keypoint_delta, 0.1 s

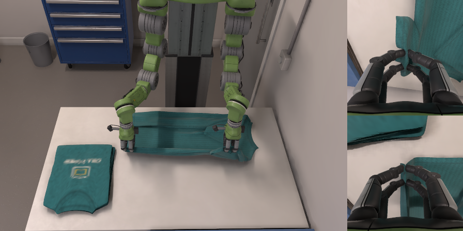R -181 1266 903, 1 99 -13, 6 13 99, 0, tips 18 -8 145, 18 7 144, -18 8 144, -18 -8 144. L 290 1187 855, 0 99 -15, 2 15 99, 0, tips 18 9 144, 18 -7 143, -18 -8 144, -18 8 144. Base. Camera 1336, 2 75 66, 100 -3 0

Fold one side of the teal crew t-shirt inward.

R500496512500500494500501494t500529480i500461470m500461470r500541469 L501488523500499496500498496t500471480i500539471m500541469r500459469 B500500500
